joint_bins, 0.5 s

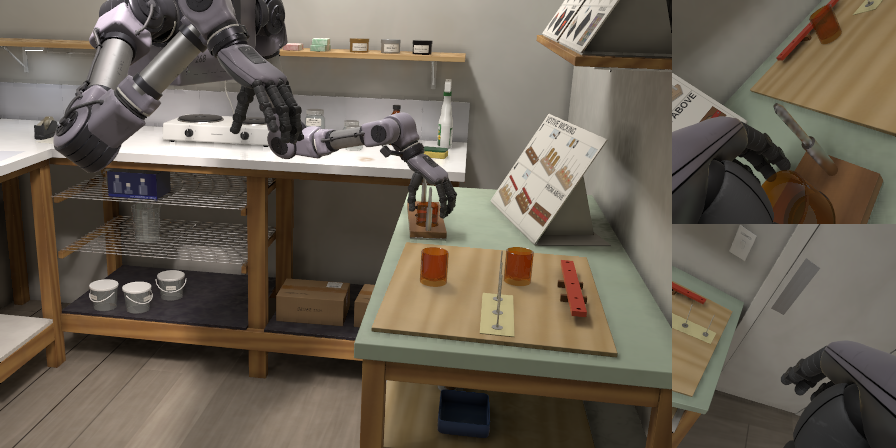R joints 25 47 128 47 -105 28, 483 -393 363, 0 0 -100, 100 0 0, 96, tips 15 -12 123, 26 105 124, 5 106 125, -16 106 122, -40 102 103. L joints -4 20 110 18 -68 3, 465 353 60, 0 0 -100, -100 7 0, 75, tips 15 -2 124, 25 -92 126, 5 -92 125, -15 -91 122, -37 -89 109. Torso joints 685. Base. Camera 1197 -1414 571, -47 84 -28, 87 50 2

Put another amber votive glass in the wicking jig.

128 128 128 128 128 128 255 128 128 128 128 128 128 128 128 128 128 128 128 128 128 128 132 138 149 134 106 139 201 128 128 128 128 128 128 128 128 128 128 128 128 128 128 128 128 128 128 128
